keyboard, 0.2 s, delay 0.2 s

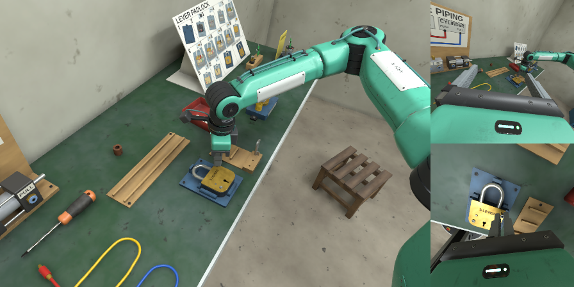R 50 614 561, 1 100 0, -4 0 100, 8. L -84 359 66, -22 7 97, 96 -15 23, 110. Base. Camera 675, 5 70 71, 100 -7 0

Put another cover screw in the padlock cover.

R> f3 x8
